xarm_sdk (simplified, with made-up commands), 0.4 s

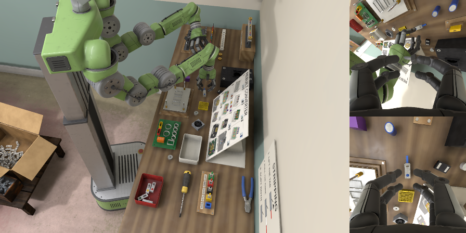R 584 96 899, 0 0 -100, 98 -21 0, 23, tips 19 -20 146, 18 20 147, -18 20 147, -18 -20 146. L 577 197 1055, 12 -74 -66, 73 51 -45, 32, tips 18 24 131, 18 -24 131, -18 -24 131, -18 24 130. Base. Camera 223 -967 1990, 10 62 -78, 99 -16 0
right.set_servo_cartesian([583.6, 95.9, 899.3, -179.7, -0.1, 77.8])
right.set_gripper_position(157)
right.move_thumb(18.9, -19.5, 146.1)
right.move_index(18.4, 19.7, 146.8)
right.move_middle(-18.4, 19.6, 146.6)
right.move_ring(-18.4, -19.6, 146.4)
left.set_servo_cartesian([576.7, 197.0, 1055.5, -145.7, 37.5, 147.6])
left.set_gripper_position(217)
left.move_thumb(18.3, 24.2, 130.7)
left.move_index(18.4, -24.0, 130.6)
left.move_middle(-18.4, -24.1, 130.7)
left.move_ring(-18.4, 23.9, 130.5)
base.move(0.0, 0.0, 0.0)

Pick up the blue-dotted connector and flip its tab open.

right.set_servo_cartesian([583.3, 96.5, 870.9, -179.7, -0.1, 77.8])
right.set_gripper_position(155)
right.move_thumb(18.9, -19.4, 146.1)
right.move_index(18.4, 19.1, 146.7)
right.move_middle(-18.4, 19.6, 146.5)
left.set_servo_cartesian([576.8, 196.9, 1055.4, -145.7, 37.4, 147.6])
left.set_gripper_position(220)
left.move_index(18.4, -24.4, 130.3)
left.move_middle(-18.4, -23.5, 130.8)
left.move_ring(-18.4, 23.1, 130.8)
base.move(-0.1, -0.2, 0.0)
